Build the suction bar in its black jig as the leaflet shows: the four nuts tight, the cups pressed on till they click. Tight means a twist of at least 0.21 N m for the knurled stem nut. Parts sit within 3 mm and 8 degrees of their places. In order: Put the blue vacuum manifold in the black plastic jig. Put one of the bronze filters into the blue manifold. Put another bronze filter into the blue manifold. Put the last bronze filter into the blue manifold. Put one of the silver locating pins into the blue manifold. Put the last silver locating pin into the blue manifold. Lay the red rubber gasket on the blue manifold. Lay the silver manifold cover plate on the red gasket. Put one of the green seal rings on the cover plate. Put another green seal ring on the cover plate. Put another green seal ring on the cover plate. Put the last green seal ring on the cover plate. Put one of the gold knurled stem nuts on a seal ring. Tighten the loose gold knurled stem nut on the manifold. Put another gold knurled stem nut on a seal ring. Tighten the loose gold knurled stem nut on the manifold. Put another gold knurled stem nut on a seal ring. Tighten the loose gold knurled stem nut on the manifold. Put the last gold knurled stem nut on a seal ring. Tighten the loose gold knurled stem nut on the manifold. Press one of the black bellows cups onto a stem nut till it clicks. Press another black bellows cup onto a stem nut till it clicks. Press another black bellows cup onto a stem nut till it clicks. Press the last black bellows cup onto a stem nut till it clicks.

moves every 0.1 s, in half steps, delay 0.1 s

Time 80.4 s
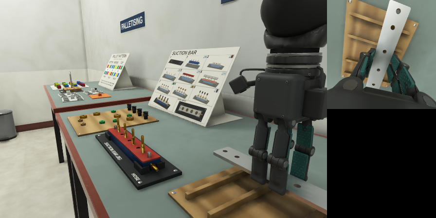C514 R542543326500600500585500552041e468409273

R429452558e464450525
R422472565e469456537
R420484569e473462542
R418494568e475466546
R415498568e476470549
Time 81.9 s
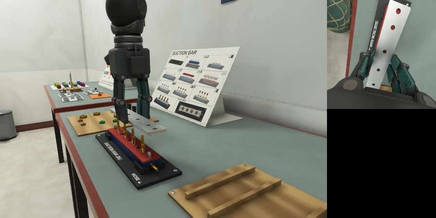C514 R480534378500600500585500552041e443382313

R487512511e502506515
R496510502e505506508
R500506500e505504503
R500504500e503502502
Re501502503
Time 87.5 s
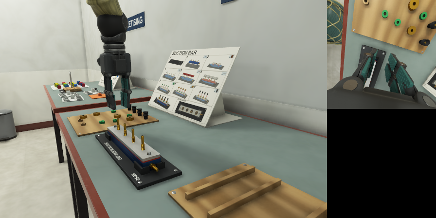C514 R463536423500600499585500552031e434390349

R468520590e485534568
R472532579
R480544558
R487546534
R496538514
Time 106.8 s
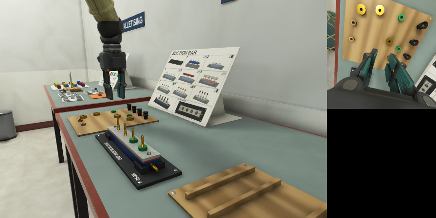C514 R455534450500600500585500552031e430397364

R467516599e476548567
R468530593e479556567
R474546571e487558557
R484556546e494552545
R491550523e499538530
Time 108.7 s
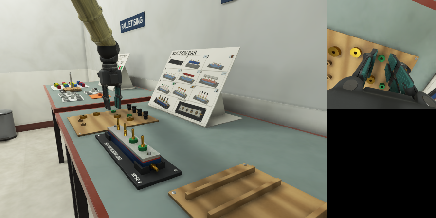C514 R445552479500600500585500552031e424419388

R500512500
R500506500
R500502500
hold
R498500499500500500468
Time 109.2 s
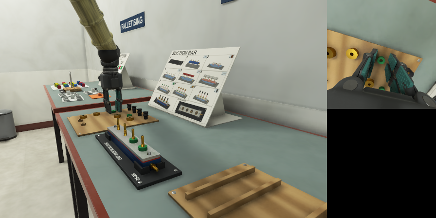C514 R445555479500600500585500552031e425421389

hold
hold
hold
hold
hold
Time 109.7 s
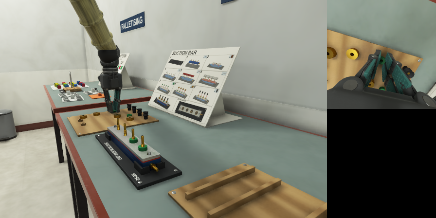C514 R445555479500600500585500552014e424421389

R500480500
R501458498
R505430484e500456468
R510418467e505442452
R518424441e510434441
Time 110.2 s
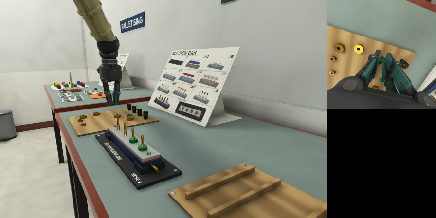C514 R446544477500600501585499552014e424415385

R525442419e516434433
R530464406e520442431
R531480400e522452432
R532492398e524460433
R532496398e524464433
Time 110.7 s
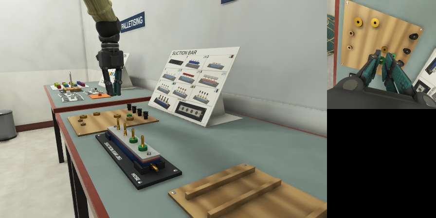C514 R454532450500600501585499552014e429395363

R532500396e523468434
R532500398e521470433
R532500398e521474433
R532498398e519474432
R531500397e517476431
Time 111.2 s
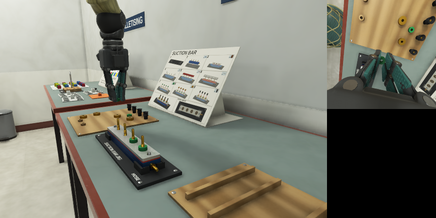C514 R462532425500600501585500552014e434389347

R531500397e517478431
R532500398e516482430
R531500400e516484430
R528504410
R524506424
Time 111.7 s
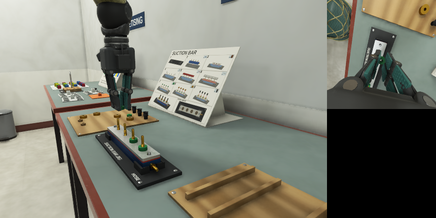C514 R471532396499600501585500552014e439383327

R516512445
R510514467
R506512485
R500510496
R498508499
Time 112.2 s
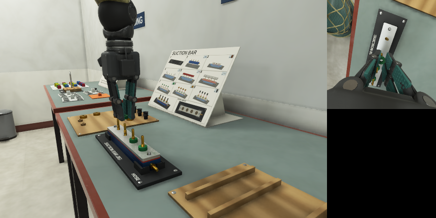C514 R474536385499600500585500552014e442383320

R499506502
hold
R500502500
hold
hold
hold
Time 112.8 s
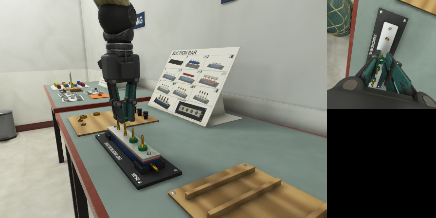C514 R474537385500600500585500552014e442383321

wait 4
R499502502e508506495
R499508502e508508498
R500516500e508508507
R500520500e507510511
R500524500e508512514
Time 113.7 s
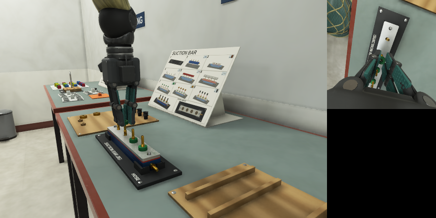C514 R474540385499600500585500552014e444385322

R500526500e509512517
R500524500
R500520500
R500514500
R498508499
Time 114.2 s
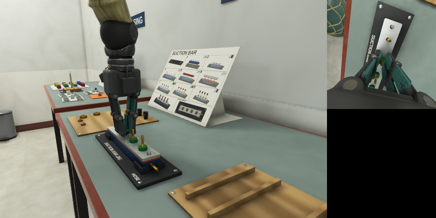C514 R474546385499600500585500552014e446388326

hold
R499500502
hold
hold
R500500500500500500517
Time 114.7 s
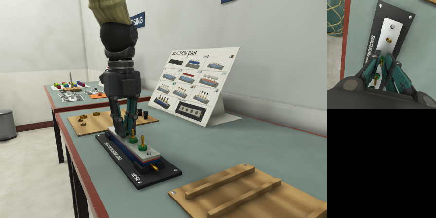C514 R474547385500600500585500552014e446388327

hold
hold
hold
R498498499
R498486499
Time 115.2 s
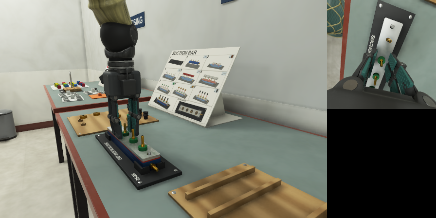C514 R474547385500600500585500552031e446388326

R499470502
R497454517500498500500
R496448535500494500500
R492466565500482500500e500504507
R490486592500470500500e515524530
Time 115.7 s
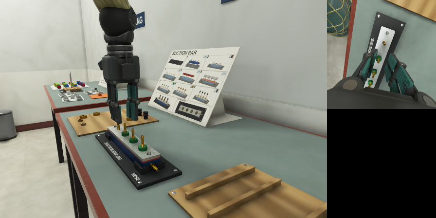C514 R473537391500600501583500555031e442384324

R490498603500464500500e516532547
R487500604500464500500e516534551
R487500601500464500500e516538551
R487500601502464501500e514540550
R487500601502464501500e513540552
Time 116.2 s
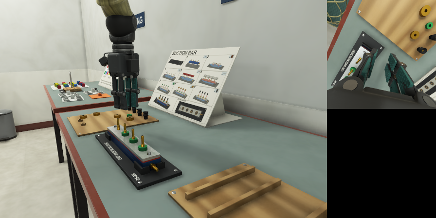C514 R470536422499600500557501582031e447395339

R488500602501464498500e512542554
R487502601501464498500
R488506600502464501500
R489514598502464501500
R489524593503466499500e507560560
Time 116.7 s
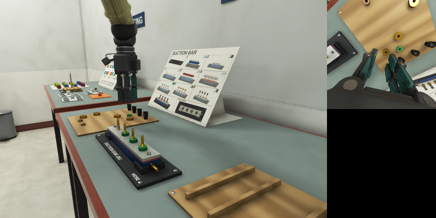C514 R467537450499600499525501597031e449409355

R489538573503470499500e508558549
R494548550501474498500e509554540
R498544527501484498500
R498534511
R497520501503500499500
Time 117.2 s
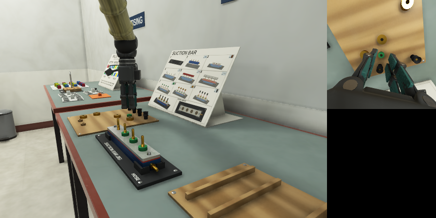C514 R466547462500600499506501600031e451421365

R499508497
R501502498
hold
hold
hold
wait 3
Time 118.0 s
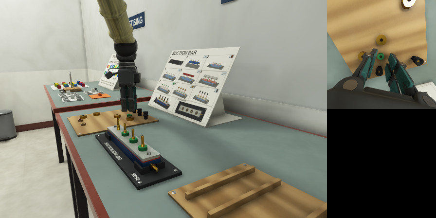C514 R465549462500600500506500600031e451422366

R498510496
R496520495
R497524498
R498520499
R500514500
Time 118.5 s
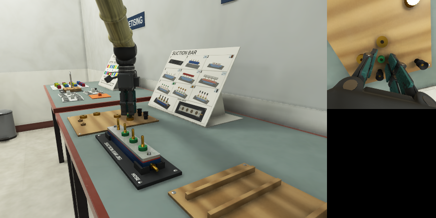C514 R465553462500600500506500600031e451423367

R500506500
R500502500
R500500500500500500468
hold
hold
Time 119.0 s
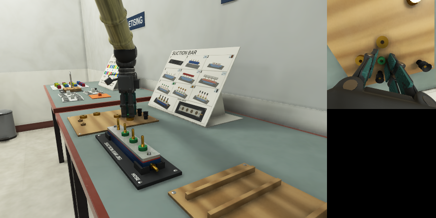C514 R465555462500600500507500600019e451424367

hold
hold
hold
R500486500
R498470499
R499446495500504500500e496470479
